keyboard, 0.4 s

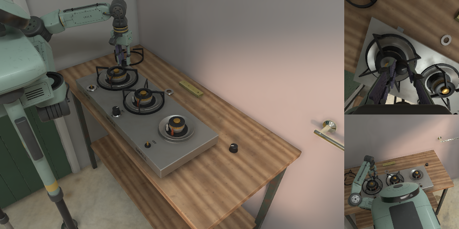R -221 671 1180, 0 100 1, 90 0 -43, 29. Base. Camera 840, 1 65 76, 100 -1 0

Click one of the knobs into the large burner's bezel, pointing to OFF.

> a61 f3 s33 q16 x10
